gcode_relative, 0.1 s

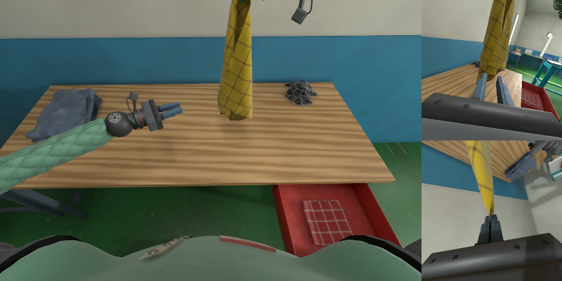R 700 -86 1428, 53 71 -47, -80 60 0, 2. L 613 121 1115, 41 -91 -4, -91 -41 0, 21. Base. Head 0 54. Camera 134 1 1585, 58 0 -82, 0 -100 0

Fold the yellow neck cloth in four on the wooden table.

T1 G91 G1 X0.0 Y0.0 Z0.0 A0.0 B0.0 C0.0 S0.3
